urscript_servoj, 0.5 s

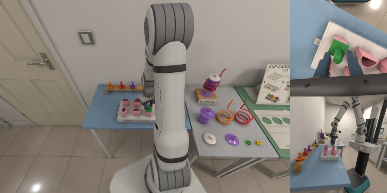R joints 16 24 129 -1 27 -21, 443 -111 123, 1 -1 -100, -9 100 -1, 32. Torso joints 518. Base. Head -25 48. Camera -4 117 768, 61 -28 -74, -42 -91 0
servoj([0.2800, 0.4128, 2.2561, -0.0092, 0.4645, -0.3606])
rq_move(180)
set_torso([0.518])
set_base([0.000, 0.000, 0.0000])
set_head([-0.4305, 0.8294])

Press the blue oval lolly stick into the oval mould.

servoj([0.3741, 0.3907, 2.0763, -0.0045, 0.6694, -0.4520])
rq_move(166)
set_base([0.000, 0.000, 0.0001])
set_head([-0.4283, 0.8294])
